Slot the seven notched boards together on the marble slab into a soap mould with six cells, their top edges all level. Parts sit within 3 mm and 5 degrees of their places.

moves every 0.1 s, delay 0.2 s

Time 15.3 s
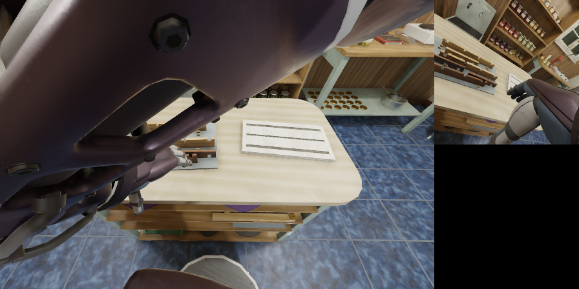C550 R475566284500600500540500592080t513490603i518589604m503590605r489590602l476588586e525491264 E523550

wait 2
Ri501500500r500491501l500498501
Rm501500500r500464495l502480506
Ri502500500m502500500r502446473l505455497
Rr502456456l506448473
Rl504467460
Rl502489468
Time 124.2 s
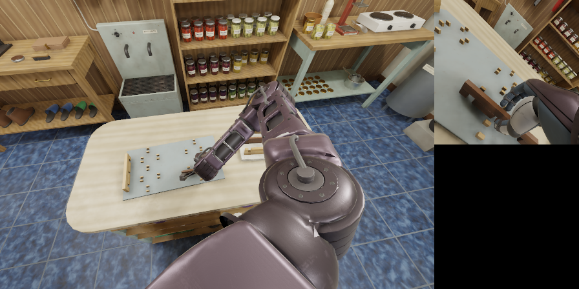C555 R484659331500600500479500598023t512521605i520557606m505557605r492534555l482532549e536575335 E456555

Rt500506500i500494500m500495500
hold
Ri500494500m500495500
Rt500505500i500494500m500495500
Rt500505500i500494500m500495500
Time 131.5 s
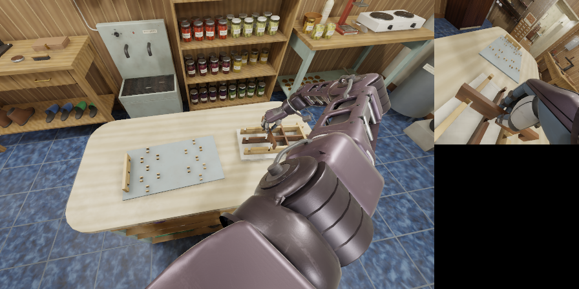C555 R557643369500600500400500493003t512531605i521545606m505547605r491534549l483532545e575560320 E456555

R499500499500501500500
R499501499500502501500
R498501498500503501500
R498501498500503501500
R498502498500504501500
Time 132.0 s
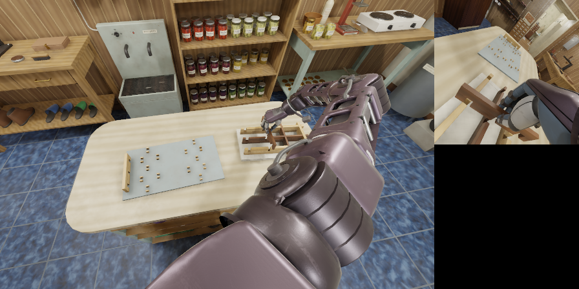C555 R557643369499600500400499496003t512531605i521545606m505547605r491534549l483532545e575560320 E456555

R498502499500505501500
R498502499499504502500
R498502499500503502500
R499503499500503501500
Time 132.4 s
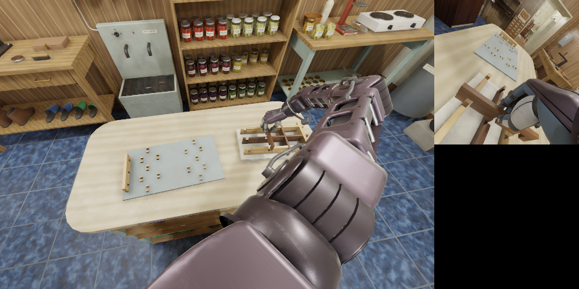C555 R556644369497600499400497502003t512531605i521545606m505547605r491534549l483532545e576561319 E456555

R499504498
R499505499
R499506499
R499506499e500515497
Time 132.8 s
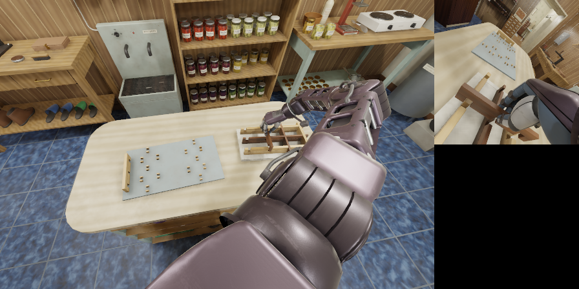C555 R556646369496600499400496504003t512531605i521545606m505547605r491534549l483532545e576563319 E456555

R500506499e500514496
R501506498
R500505499
hold
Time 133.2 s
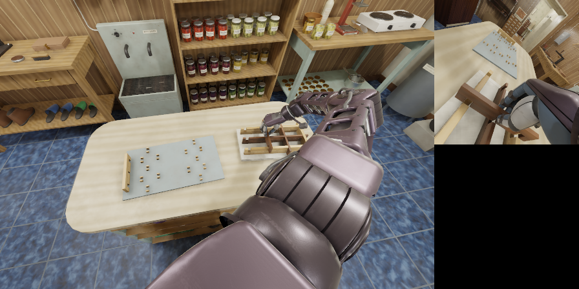C555 R556649369496600499400496504003t512531605i521545606m505547605r491534549l483532545e576567318 E456555

hold
hold
R500501499
R501503499
R501504499
